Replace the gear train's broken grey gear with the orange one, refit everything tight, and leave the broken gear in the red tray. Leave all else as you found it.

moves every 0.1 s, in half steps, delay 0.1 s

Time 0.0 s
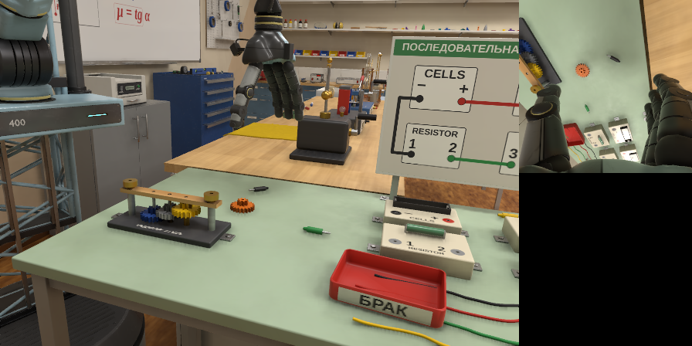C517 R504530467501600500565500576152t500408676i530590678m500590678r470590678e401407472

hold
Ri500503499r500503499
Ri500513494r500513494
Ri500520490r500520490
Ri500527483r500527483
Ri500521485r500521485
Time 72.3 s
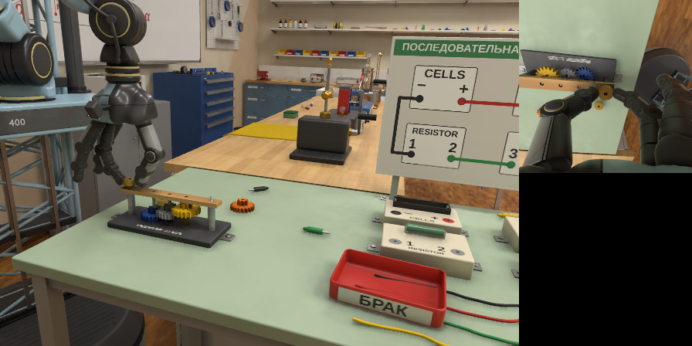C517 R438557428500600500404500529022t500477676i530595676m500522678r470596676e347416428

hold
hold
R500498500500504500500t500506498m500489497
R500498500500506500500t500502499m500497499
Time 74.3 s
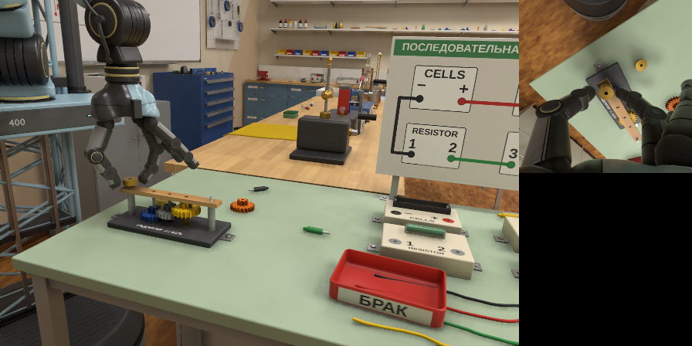C517 R438557428500600500584500555034t500470676i530624657m500528679r470624657e368400456

R499500498500600500500e521494524
R500500500500600500500
R500500500500600500500
R501500502498600501500
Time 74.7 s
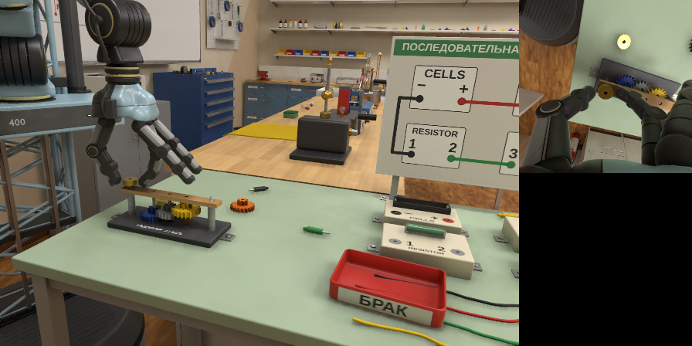C517 R438557428500600500598500483034t500470676i530625657m500528679r470624657e373398462

R498500501500600503500
R498500501500598500500
R500500500500598500500
R500498500498596501500
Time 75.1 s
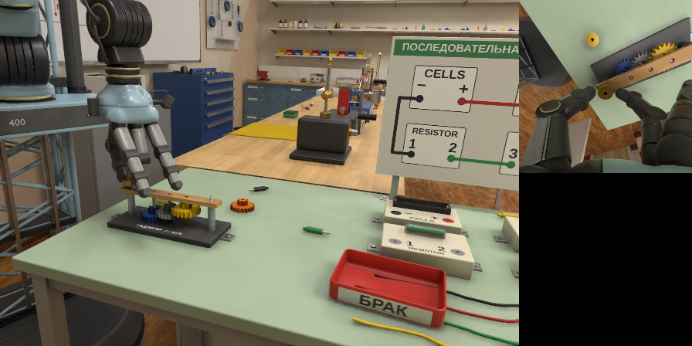C517 R438557428500600500560500420034t500470676i530625657m500528679r470624657e379398468

R503500500498596501500
R500500500498596501500
R500500500498594501500
R500500500498594501500e517500520
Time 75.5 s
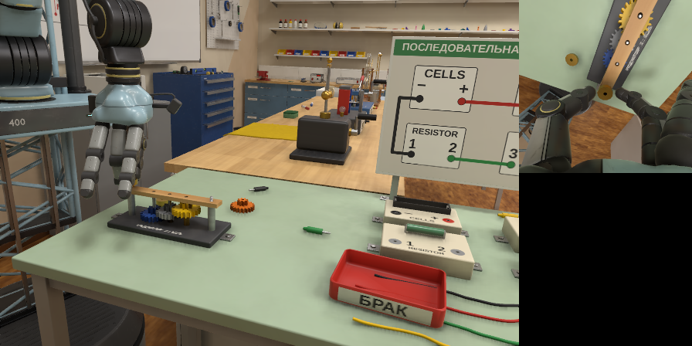C517 R438557428500600500492500400034t500470676i530625657m500528679r470624657e384397474

R500500500498596501500
R500500500498596501500
R501500502500596500500
R500500500500596500500
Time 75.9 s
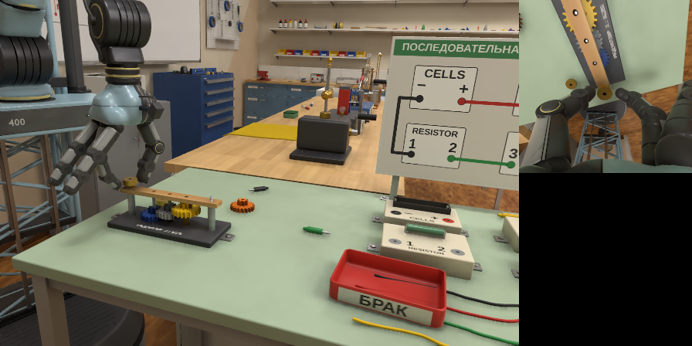C517 R438557428500600500429500430034t500470676i530625657m500528679r470624657e388397479

R499500498498598501500
R500500500498600501500
R501500502498600501500
R500500500498600501500
